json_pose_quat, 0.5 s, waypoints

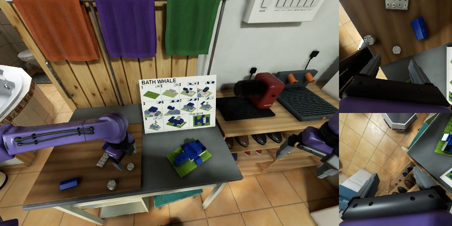R 350 -376 237, 0 0 -100, 50 86 0, 94. L 387 202 107, 0 0 -100, 94 -35 0, 76. Base. Camera 132 6 634, 71 5 -70, 7 -100 0
{"right": {"position": [0.350, -0.376, 0.237], "rotation": [0.001, -0.260, -0.966, 0.000], "gripper": 0.094}, "left": {"position": [0.387, 0.202, 0.107], "rotation": [0.002, 0.820, 0.572, -0.001], "gripper": 0.076}, "base": [0.000, 0.000, 0.000]}

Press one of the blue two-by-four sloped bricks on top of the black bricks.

{"right": {"rotation": [0.001, -0.260, -0.966, 0.001]}, "left": {"position": [0.318, 0.390, 0.100], "rotation": [-0.001, 0.962, 0.273, -0.002]}}
